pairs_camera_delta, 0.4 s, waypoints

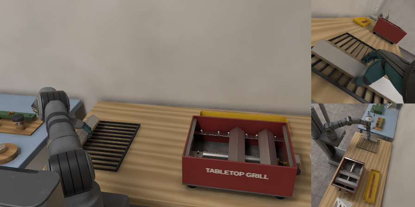R -310 130 1394, 12 67 74, 97 7 -22, 51, tips 13 7 104, 20 70 105, 6 70 105. Base. Camera 1621, -4 -88 -47

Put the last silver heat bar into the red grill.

position x=+139 y=-31 z=-69 rotation rx=-0.1 ry=+0.0 rz=+0.0 grip=-15 thumb thumb_x=+1 thumb_y=+20 thumb_z=-3 index index_x=-1 index_y=-10 index_z=-1 middle middle_x=+0 middle_y=-11 middle_z=-2 | base forward=+0 left=+0 turn_left=+0.0
